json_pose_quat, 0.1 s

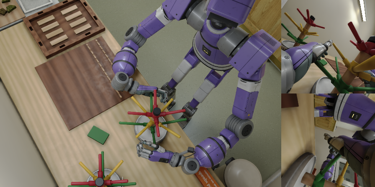R 392 26 82, 17 91 -38, -98 19 1, 0, tips 64 95 79, 23 80 105, 4 84 111, -13 78 106. L 545 102 111, -21 -95 -23, -91 27 -31, 0, tips 65 -96 80, 23 -81 105, 5 -84 111, -13 -78 106. Base. Camera 817 237 1266, -32 -25 -92, -72 69 6
{"right": {"position": [0.392, 0.026, 0.082], "rotation": [0.429, -0.526, 0.642, 0.358], "gripper": 0.000, "thumb": [0.064, 0.095, 0.079], "index": [0.023, 0.080, 0.105], "middle": [0.004, 0.084, 0.111], "ring": [-0.013, 0.078, 0.106]}, "left": {"position": [0.545, 0.102, 0.111], "rotation": [0.412, 0.387, -0.684, 0.462], "gripper": 0.000, "thumb": [0.065, -0.096, 0.080], "index": [0.023, -0.081, 0.105], "middle": [0.005, -0.084, 0.111], "ring": [-0.013, -0.078, 0.106]}, "base": [0.000, 0.000, 0.000]}

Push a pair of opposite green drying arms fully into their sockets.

{"right": {"position": [0.402, 0.038, 0.075], "rotation": [0.426, -0.526, 0.642, 0.359], "thumb": [0.064, 0.096, 0.079], "middle": [0.004, 0.085, 0.112]}, "left": {"position": [0.536, 0.089, 0.104], "rotation": [0.415, 0.386, -0.682, 0.462], "thumb": [0.064, -0.096, 0.079], "index": [0.024, -0.080, 0.105], "middle": [0.004, -0.085, 0.111]}}
